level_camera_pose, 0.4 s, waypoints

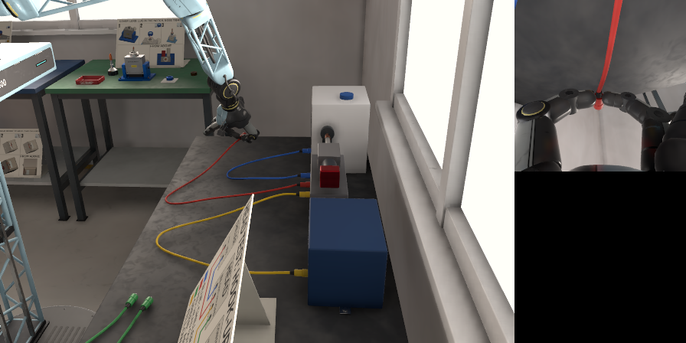R -83 684 1700, 13 86 49, -87 -13 48, 7, tips 0 -18 157, 30 126 155, 0 12 160, -30 125 157. Camera 749, -2 43 90, 100 4 0
R479671675513586549413487548007t500500500i500500500m500500500r500500500

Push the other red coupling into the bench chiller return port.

R508671677525589539443480580000t500519489i500501499m500470478r500501499
